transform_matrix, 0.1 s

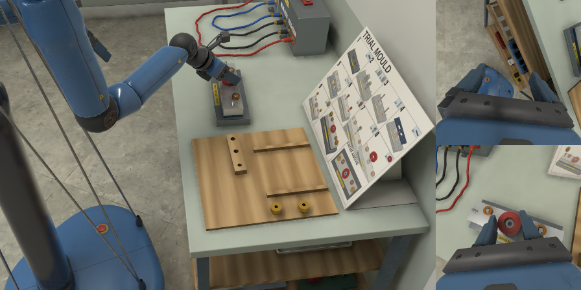R 553 9 93, 69 14 -71, 20 -98 0, 49. L 200 233 124, 49 7 -87, 55 -80 24, 94. Base. Camera 34 -1085 968, 29 66 -69, 92 -40 0
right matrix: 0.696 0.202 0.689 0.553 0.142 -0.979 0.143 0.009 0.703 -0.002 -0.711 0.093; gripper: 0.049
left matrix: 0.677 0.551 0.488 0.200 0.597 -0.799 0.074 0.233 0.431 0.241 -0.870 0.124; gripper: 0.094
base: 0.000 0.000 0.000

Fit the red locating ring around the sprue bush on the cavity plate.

right matrix: 0.696 0.202 0.689 0.552 0.143 -0.979 0.143 0.009 0.703 -0.001 -0.711 0.087; gripper: 0.039
